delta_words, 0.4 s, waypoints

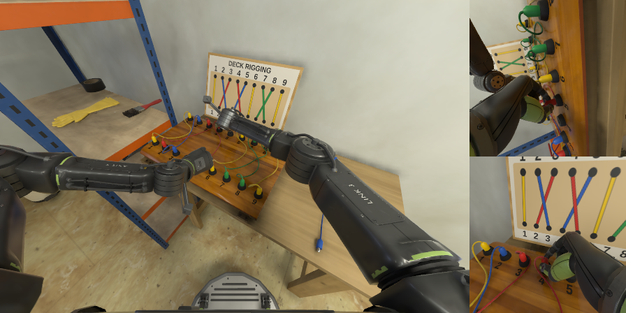R -74 433 635, -48 79 39, 52 -10 85, 2, tips 18 35 123, 16 59 124, 7 45 63, -10 42 56, -22 41 51. L -141 438 397, -41 58 70, -88 -6 -47, 0, tips 15 -42 122, 15 -65 126, 7 -45 63, -10 -43 55, -22 -42 51. Base. Head 0 46. Camera 522, 0 72 70, 100 0 0

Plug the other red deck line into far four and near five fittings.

R left 2 down 17 near 3 cw 8 tipright 1 close 2t502533483i507467482m500500500r500500500l501499501 L left 1 down 1 near 1 tipnear 1t505471484i507540479m500500501r500500500l501501501 B500500500
